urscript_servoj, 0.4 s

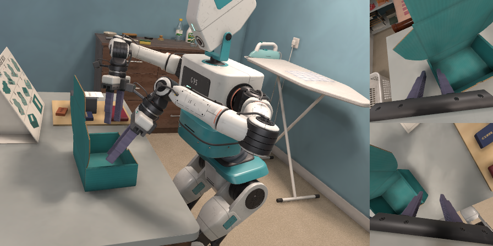R joints 102 41 -86 114 -80 87 -56, 416 -108 111, 9 15 -98, -75 -64 -16, 57. L joints 96 57 -84 123 71 -77 46, 510 190 122, 54 -13 -83, -36 -93 -9, 36. Torso joints 203. Base. Camera 816 1096 625, -48 -80 -37, -88 46 14
servoj([1.7721, 0.7078, -1.5097, 1.9852, -1.3967, 1.5146, -0.9858]) # right
rq_move(142) # right
servoj([1.6720, 0.9878, -1.4733, 2.1434, 1.2444, -1.3460, 0.7961]) # left
rq_move(183) # left
set_torso([0.203])
set_base([0.000, 0.000, 0.0000])

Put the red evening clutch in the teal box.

servoj([1.8224, 1.0047, -1.5300, 2.1530, -1.3435, 1.6013, -0.8167]) # right
rq_move(69) # right
servoj([1.7013, 0.9854, -1.4619, 2.0306, 1.4368, -1.3738, 0.3882]) # left
set_base([0.000, 0.000, 0.0001])
